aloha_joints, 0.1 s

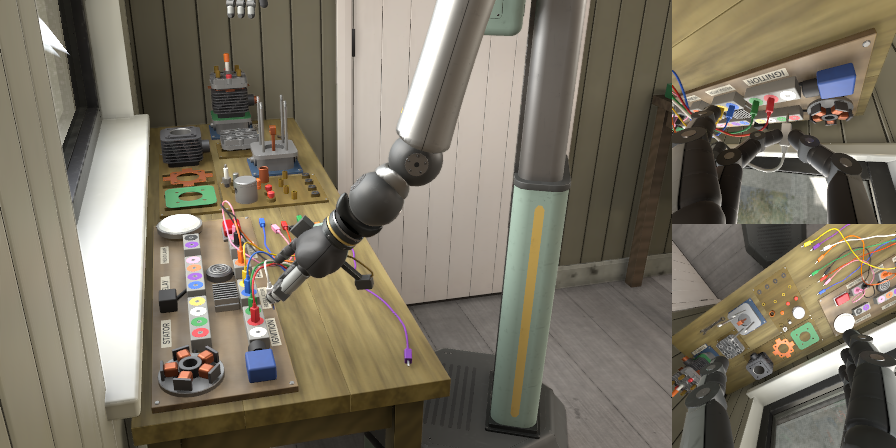R joints 127 -2 -118 79 -68 42 80, 545 40 455, 0 0 -100, 0 100 0, 126, tips 0 -75 145, 23 74 147, 0 74 147, -23 74 147. L joints 56 101 -131 88 27 14 -2, 294 676 119, 67 -2 -74, 1 100 -2, 5, tips 0 14 143, 23 -77 145, 0 -9 144, -23 -77 145. Torso joints 910. Base. Camera -32 1587 686, 22 -88 -43, -97 -24 -1
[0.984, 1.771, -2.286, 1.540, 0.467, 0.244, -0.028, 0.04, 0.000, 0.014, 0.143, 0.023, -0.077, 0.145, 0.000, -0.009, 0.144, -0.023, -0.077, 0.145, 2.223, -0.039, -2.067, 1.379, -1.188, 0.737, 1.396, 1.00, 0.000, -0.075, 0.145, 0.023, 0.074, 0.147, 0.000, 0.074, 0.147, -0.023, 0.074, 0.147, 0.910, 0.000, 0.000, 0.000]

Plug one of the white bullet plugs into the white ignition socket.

[0.997, 1.588, -2.518, 1.419, 0.808, 0.087, 0.169, 0.00, 0.000, -0.010, 0.131, 0.023, -0.078, 0.145, 0.000, 0.022, 0.125, -0.023, -0.077, 0.145, 2.223, -0.040, -2.068, 1.377, -1.188, 0.737, 1.395, 1.00, 0.000, -0.075, 0.145, 0.023, 0.074, 0.147, 0.000, 0.074, 0.147, -0.023, 0.074, 0.147, 0.910, 0.000, 0.000, 0.000]
